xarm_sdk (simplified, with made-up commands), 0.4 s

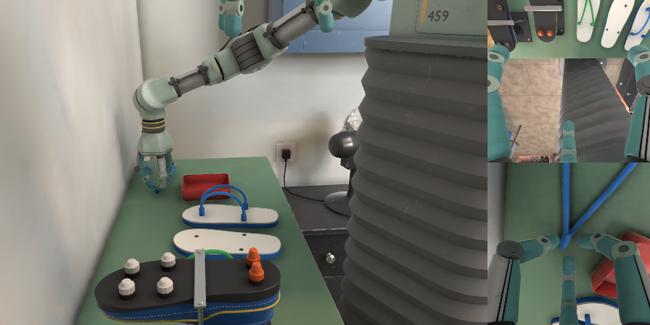R 370 -625 810, 0 1 -100, -79 61 0, 28, tips 0 -22 147, 19 11 146, -19 11 147. L 446 -81 1241, 0 0 -100, 0 -100 0, 142, tips 0 82 147, 71 -41 147, -71 -41 147. Base. Camera 774 336 1257, -55 -76 -36, -81 59 0
right.set_servo_cartesian([369.5, -625.2, 809.8, 179.9, 0.4, -127.9])
right.set_gripper_position(168)
right.move_thumb(0.0, -22.0, 146.6)
right.move_index(19.0, 10.9, 146.4)
right.move_middle(-19.2, 11.2, 146.5)
left.set_servo_cartesian([446.0, -80.7, 1241.4, -179.9, 0.1, 0.0])
left.set_gripper_position(850)
left.move_thumb(0.0, 82.0, 146.6)
left.move_index(71.1, -41.0, 146.5)
left.move_middle(-71.1, -41.1, 146.5)
base.move(0.0, 0.0, 0.0)

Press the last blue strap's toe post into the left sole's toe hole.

right.set_servo_cartesian([370.1, -625.9, 795.6, 180.0, 0.3, -127.8])
right.move_thumb(0.0, -21.5, 146.4)
right.move_index(18.9, 10.9, 146.4)
right.move_middle(-19.0, 11.5, 146.6)
left.set_servo_cartesian([445.9, -80.6, 1241.5, -179.9, 0.1, 0.0])
base.move(0.0, -0.2, 0.0)
